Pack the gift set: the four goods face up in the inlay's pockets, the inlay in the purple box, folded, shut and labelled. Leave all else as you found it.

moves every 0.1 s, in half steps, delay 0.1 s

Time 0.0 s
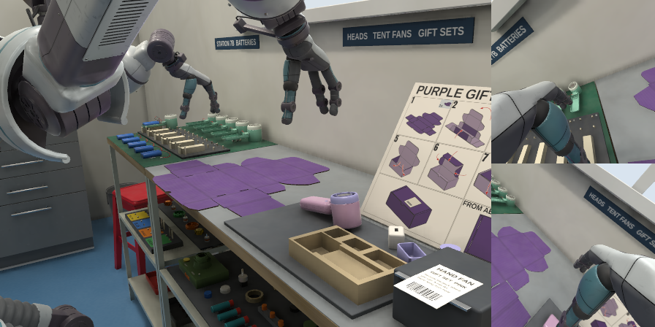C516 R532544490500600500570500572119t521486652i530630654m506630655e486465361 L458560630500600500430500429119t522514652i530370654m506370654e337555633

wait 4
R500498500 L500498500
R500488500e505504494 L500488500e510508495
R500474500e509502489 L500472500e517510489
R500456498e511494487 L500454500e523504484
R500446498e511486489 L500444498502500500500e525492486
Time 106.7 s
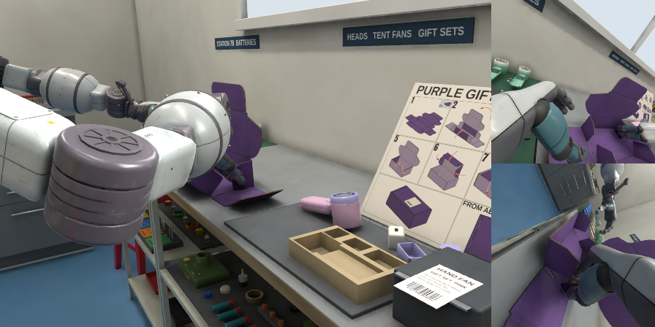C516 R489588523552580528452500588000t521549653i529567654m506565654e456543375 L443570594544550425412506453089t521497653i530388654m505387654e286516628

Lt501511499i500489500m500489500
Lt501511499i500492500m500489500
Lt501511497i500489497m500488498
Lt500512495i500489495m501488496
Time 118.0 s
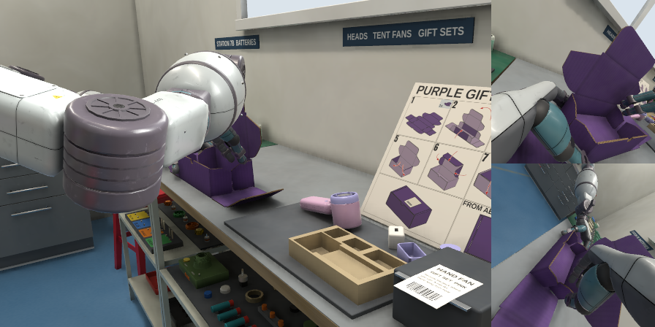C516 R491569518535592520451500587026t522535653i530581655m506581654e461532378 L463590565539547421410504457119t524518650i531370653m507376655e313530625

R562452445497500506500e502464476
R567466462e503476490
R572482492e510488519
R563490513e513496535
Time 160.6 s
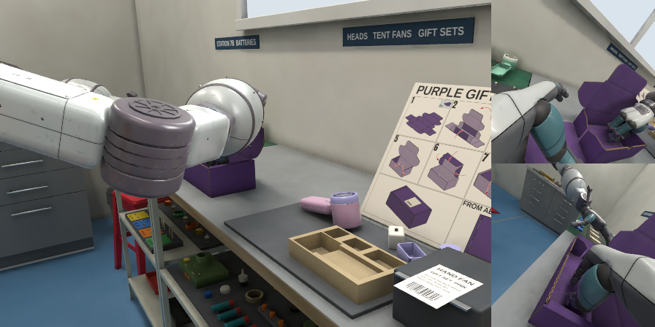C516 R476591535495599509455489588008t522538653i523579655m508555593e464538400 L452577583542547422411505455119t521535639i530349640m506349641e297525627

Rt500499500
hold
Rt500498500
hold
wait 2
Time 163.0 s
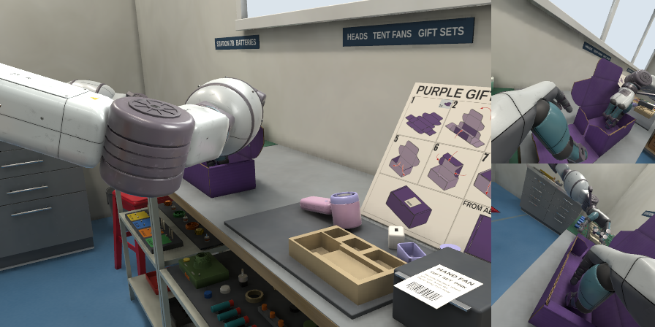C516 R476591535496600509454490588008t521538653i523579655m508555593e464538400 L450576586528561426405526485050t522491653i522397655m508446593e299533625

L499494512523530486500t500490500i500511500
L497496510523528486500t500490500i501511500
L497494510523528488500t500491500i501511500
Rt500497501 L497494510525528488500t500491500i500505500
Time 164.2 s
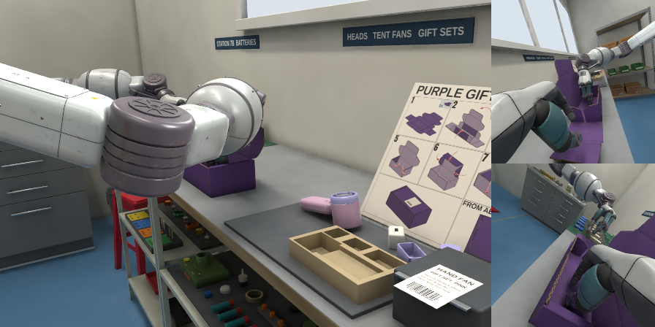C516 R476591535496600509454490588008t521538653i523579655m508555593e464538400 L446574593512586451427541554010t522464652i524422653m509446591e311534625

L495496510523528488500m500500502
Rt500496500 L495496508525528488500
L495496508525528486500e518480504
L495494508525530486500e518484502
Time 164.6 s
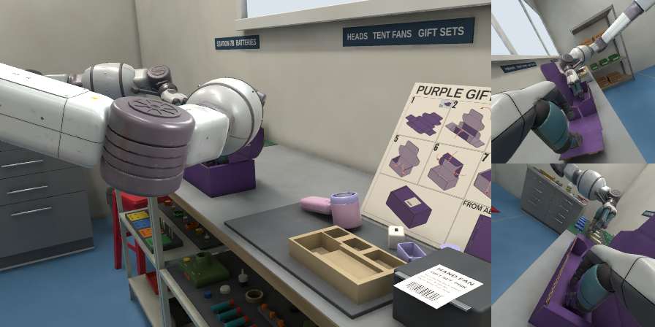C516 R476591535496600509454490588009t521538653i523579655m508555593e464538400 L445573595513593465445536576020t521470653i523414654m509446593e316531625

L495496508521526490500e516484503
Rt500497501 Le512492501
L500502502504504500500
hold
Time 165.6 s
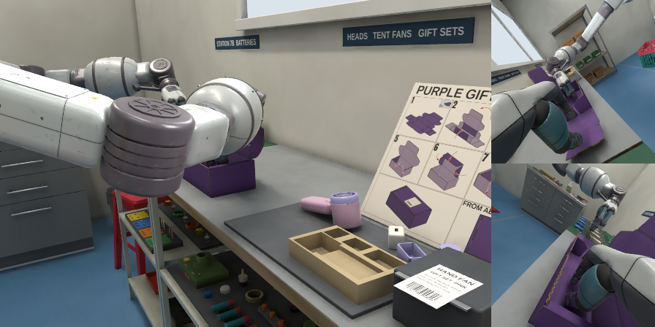C516 R476591535496600509454490588008t521538654i523579655m508555593e464538400 L444572597514595473456531585020t521470653i523414654m509446593e318529625

L492576519494500499500
Rt500496500 L493594515494500499500
L502578502
Rt500496500 L512548481e509518493
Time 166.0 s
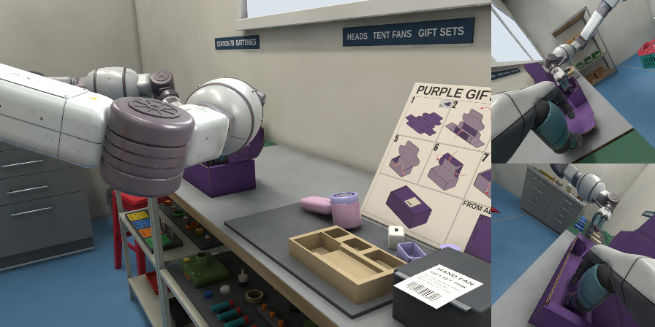C516 R476591535496600509454490588009t521538654i523579655m508555593e464538400 L443585599515594470457534584020t521470653i523414654m509446593e318537623

L517518468e512504497
L519486466504500502500e512490501
L516470471508500503500e512482505
L516460473512500505500t500499500e515474507
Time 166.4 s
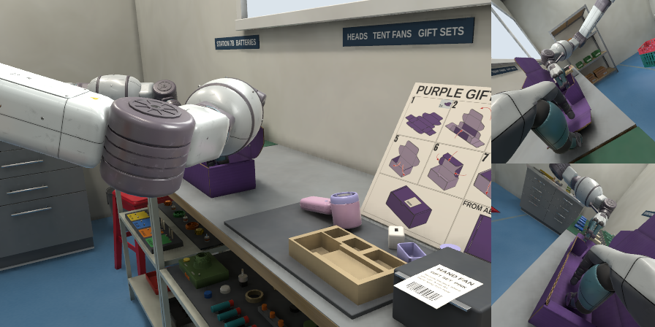C516 R476591535496600509454490588009t522538653i523579655m508555593e464538400 L445588593514595471457532584020t521470653i523414654m509446593e320536623

L516462475515500507500e519472506
L512476481
hold
L502502500500500502500
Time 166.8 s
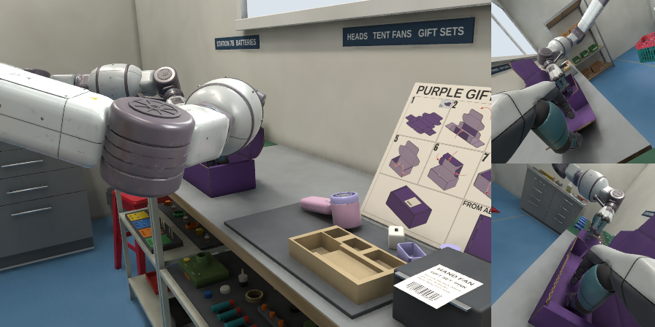C516 R476591535496600509454490588009t521538653i523579655m508555593e464538400 L448581589512597479456524586020t521470653i523414654m509446593e322532624

hold
hold
Lt500499500i500502500
L502500500502500502500i500504500
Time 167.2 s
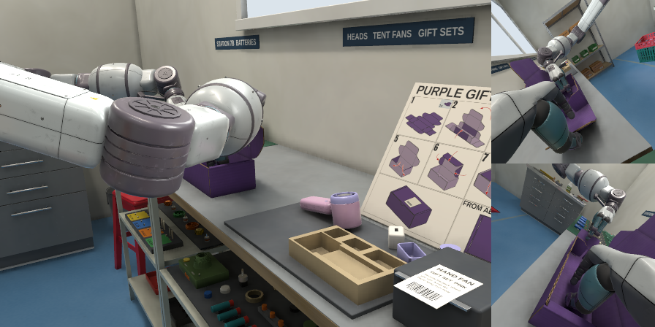C516 R476591535496600509454490588009t521538653i523579655m508555593e464538400 L448581589511597479456524586020t521470653i523414654m509446593e323532624

L502500500504500502500
Rt500497502 L504500500506500501500i500504500
L502502500504500504500i500504500
L502500498504500504500
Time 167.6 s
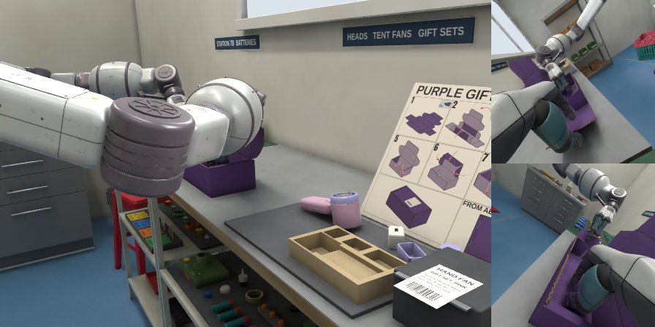C516 R476591535496600509454490588009t521538653i523579655m508555593e464538400 L448581589510598482455521587017t522470653i523418655m509446593e323531624

L502500500504500504500i501504500
L504500500504500502500i501504501
hold
Rt500496500 Li500505500
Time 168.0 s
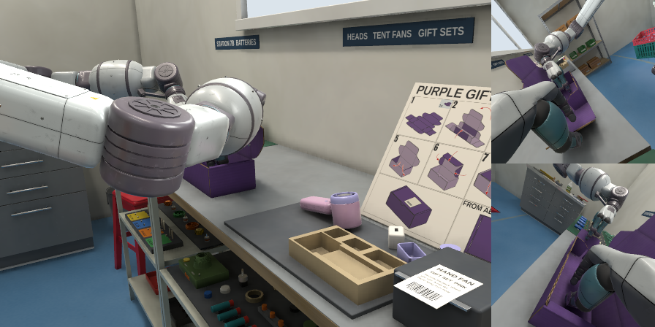C516 R476591535496600509454490588008t521538654i523579655m508555593e464538400 L448581589508598484455518588015t521470653i524423656m509446593e324530624

Li500507500
Li501507500
Li501506500
Lt500497500i501505500
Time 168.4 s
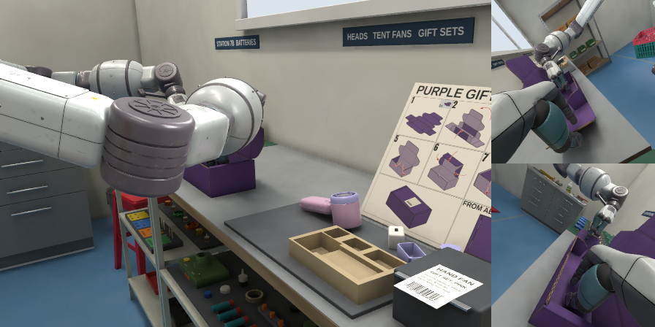C516 R476591535496600509454490588009t521538653i523579655m508555593e464538400 L448581589508598484455518588011t521469653i524430656m509446593e324530624

Lt500490498i501508497m500500498
Lt502479495i503517492m500501496
Lt503471491i505525487
Lt503474491i504521489m500500496
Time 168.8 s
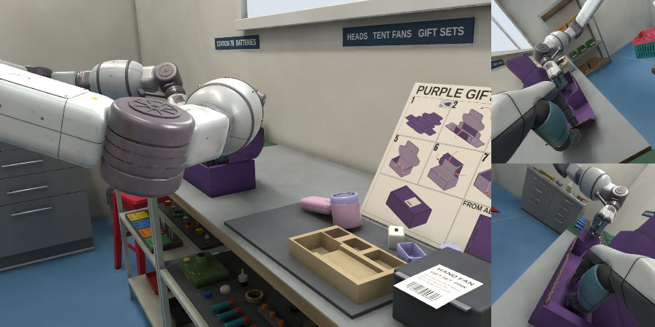C516 R476591535496600509454490588009t521538653i523579655m508555593e464538400 L448581589508598484455518588000t522460652i526440652m509446591e324530624

Lt502475491i504522489m500500496
Li504523489m500500496
Lt503475491i505524488m500500496
Li505525488m500500496
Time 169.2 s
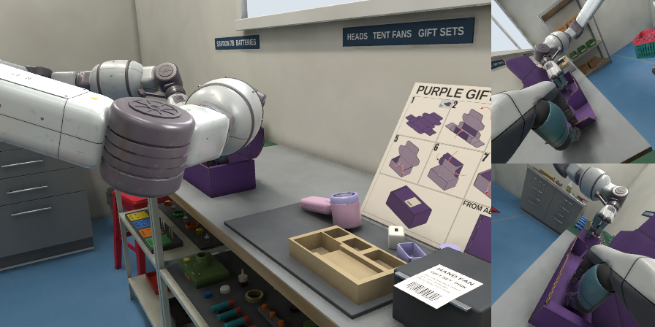C516 R476591535496600509454490588009t521538653i523579655m508555593e464538400 L448581589508598484455518587000t522459652i526441653m509446585e324530624

Lm500500496
hold
Lt503473490i505524487m500499497
hold
Rt499496501
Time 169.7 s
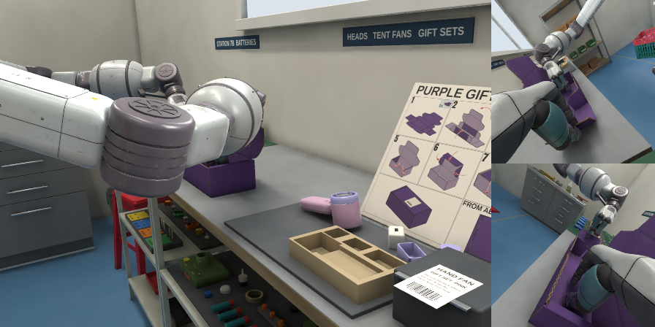C516 R476591535496600509454490588009t521538653i523579655m508555593e464538400 L448581589508598484455518587000t522459652i526442653m509446580e324530624

Lm500499498
L505502494508500503500t502477492i504520490
L514504477521500510500t502479493i503518491
L523508460529500516500t502481494i503516493
Rt500497501 L524514456532500517500t502482494i503515493e558472493
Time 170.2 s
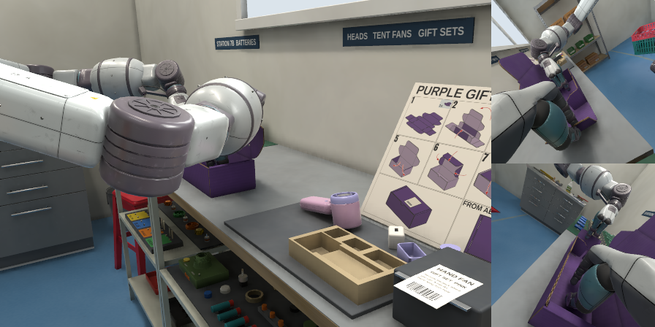C516 R476591535496600509454490588009t521537653i523579655m508555593e464538400 L450581585503600495454506589000t522459652i527441653m509444578e329528623

L521504462527502516500t501483495e554470494
L514484475521502512500t502485495i503514493
L511462483513500507500t502485496i503514494
L509446485508500503500
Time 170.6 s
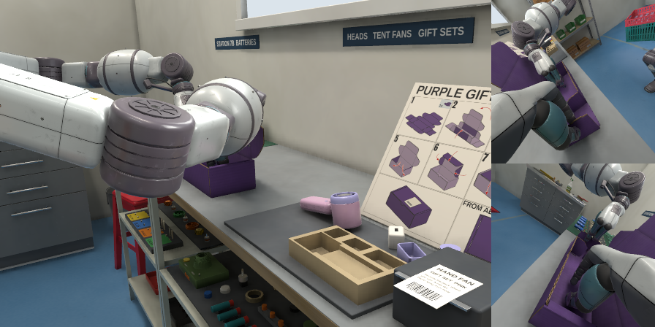C516 R476591535496600509454490588008t521538653i523579655m508555593e464538400 L452580580495599509455489589000t522459652i526441653m509444578e337524622

L512442481504500504500t501486496i502514494
L516444473t500487496
L521450464e532476493
L525458458t502485496i503516493e530474494
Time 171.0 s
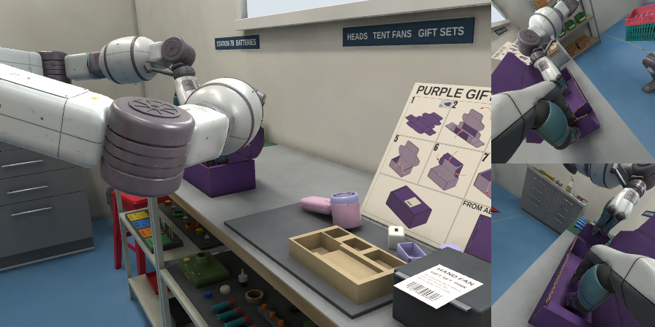C516 R476591535496600509454490588009t521538653i523579655m508555593e464538400 L454569576493599512455486588000t522458652i526440653m509444578e341519622

L523470462e529484492
L514484479
hold
hold
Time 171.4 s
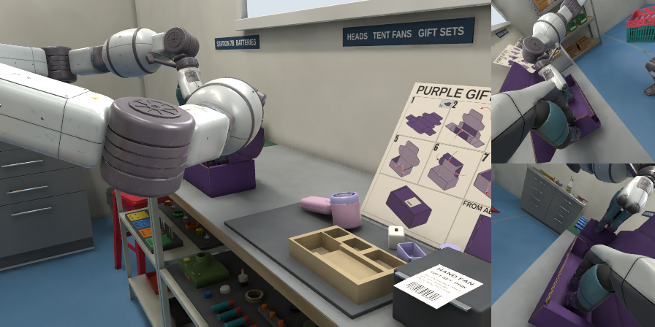C516 R476591535496600509454490588008t521538653i523579655m508555593e464538400 L458563570493599512455486588000t522458652i526440654m509444578e346516620

Rt499496500
L502502500t501488497i502513495
Lt501495499i501505498
Lt500501500i500499500
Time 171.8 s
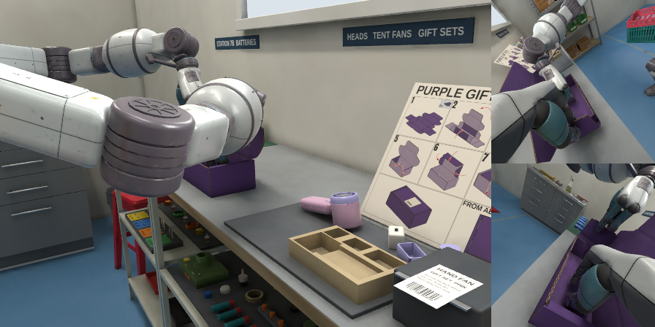C516 R476591535496600509454490588009t521538653i523579655m508555593e464538400 L458563570493599512455486588000t522458653i526440654m509444578e346516620

hold
Li499495501
Rt500497501 Lt500499499i499493502
Lt500500499i498491501
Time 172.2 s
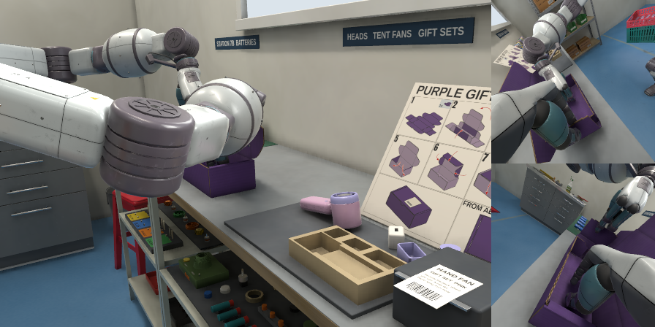C516 R476591535496600509454490588009t521537653i523579655m508555593e464538400 L458563570493599512455486588000t521462653i526441653m509444578e346516620

Lt500505500i498487500m500501504
Lt500510500i498484499m500502508
Lt500511500i498485500
Lt500509500m500500504
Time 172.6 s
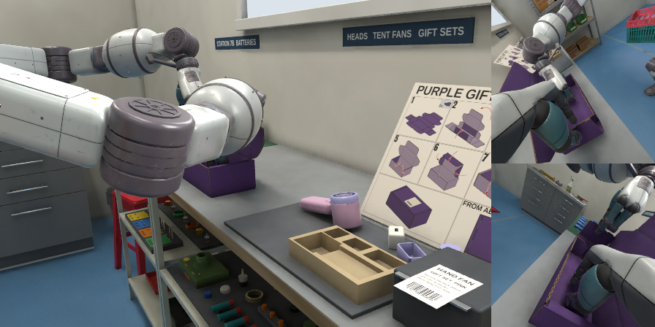C516 R476591535496600509454490588009t521538653i523579655m508555593e464538400 L458563570493599512455486588012t521468653i524426653m509446584e347516620

Rt500497502 Li499495501m500500503
Lm500500503
Lt501500500m500500503
Lt500496500m500500503
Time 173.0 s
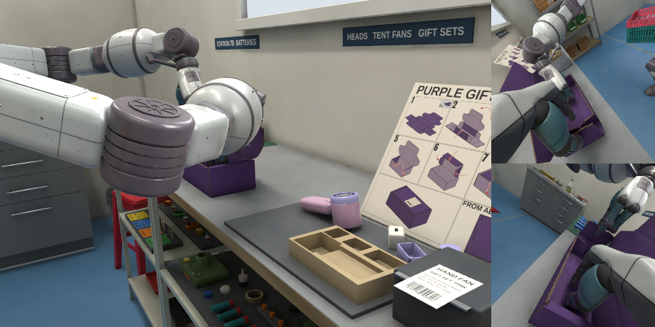C516 R476591535496600509454490588008t521538654i523579655m508555593e464538400 L458563570493599512455486588022t521475653i523419655m509446588e347516620

Rt500496501 Lt500495500m500500503
Lt500495500m500500503
Lt500496500m500499503
Rt500496500 L497492510496500496500t500504500i499493500
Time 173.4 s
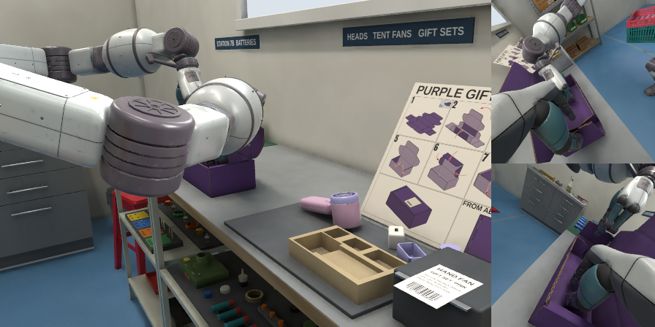C516 R476591535496600509454490588008t521538654i523579655m508555593e464538400 L458563570493599512455486588018t521471653i523419655m509446592e347516620

L486472529485500491500t500510500i499490500
L474458552473500484500t500514500i499488500
L465462567466500483500t500509500i499492500
Rt500495501 L462480573464500483500t500504500e419522519
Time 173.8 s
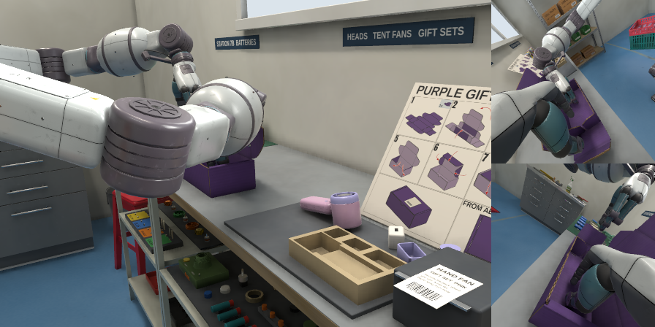C516 R476591535496600509454490588008t521538653i523579655m508555593e464538400 L454557577502600497454504589036t521482653i522407655m509445593e336518624

L462500577464500483500t500499500
Rt500496501 L461516582464500483500t500498500
L459530582464500483500t500497500
L460540578464500483500t500497500
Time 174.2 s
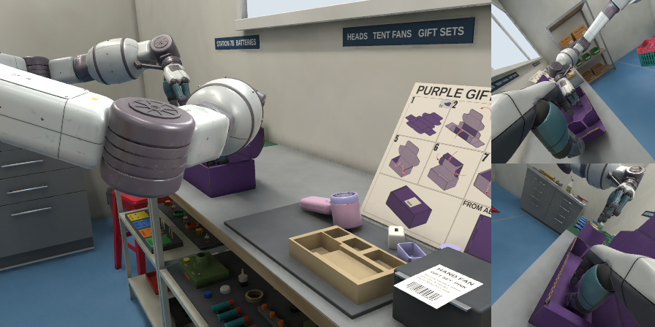C516 R476591535496600509454490588009t521538653i523579655m508555593e464538400 L447557590512596476456527586036t521482653i522406655m509445593e324523626

L464550571466500483500t500497500e455544494
L469562563466500483500e467546491
L478580546468500483500e483556485
L490592521473500486500e498564480
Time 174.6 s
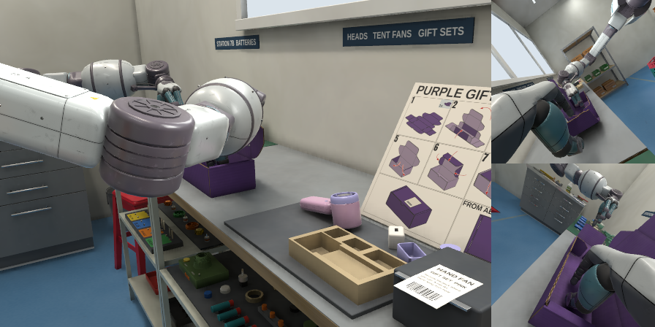C516 R476591535496599509454490588009t521537653i523579655m508555593e464538400 L441566603524586454461551576033t521479653i522406655m509445593e314532625

Rt500496501 L511584485481500490500e512556479
L519560464488502495500
Rt500497501 L515532469
L507512489500500500500
